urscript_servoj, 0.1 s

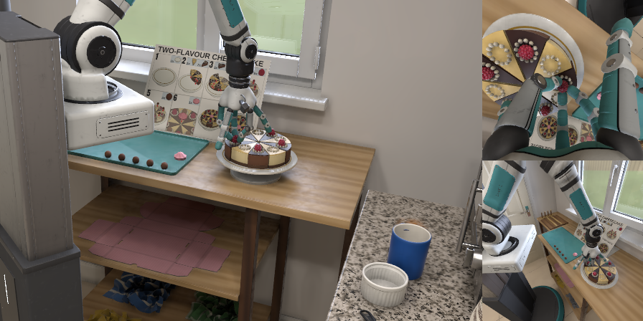R joints -5 32 118 0 29 -93, 514 43 126, 0 0 -100, -14 99 0, 16, tips 0 -15 147, 102 -33 139, 9 13 147, -10 13 147, -101 -33 138. Torso joints 849. Base. Camera -438 -1146 727, 58 71 -41, 79 -61 6
servoj([-0.0907, 0.5649, 2.0649, 0.0047, 0.5080, -1.6271])
rq_move(229)
set_thumb([0.000, -0.015, 0.147])
set_index([0.102, -0.033, 0.139])
set_middle([0.009, 0.013, 0.147])
set_ring([-0.010, 0.013, 0.147])
set_little([-0.101, -0.033, 0.138])
set_torso([0.849])
set_base([0.000, 0.000, 0.0000])

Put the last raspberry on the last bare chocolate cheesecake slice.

servoj([-0.0886, 0.5695, 2.0619, 0.0048, 0.5064, -1.6293])
set_thumb([0.000, -0.016, 0.147])
set_index([0.103, -0.033, 0.138])
set_middle([0.009, 0.014, 0.147])
set_ring([-0.010, 0.014, 0.147])
set_little([-0.102, -0.033, 0.138])
set_base([0.000, 0.000, 0.0001])
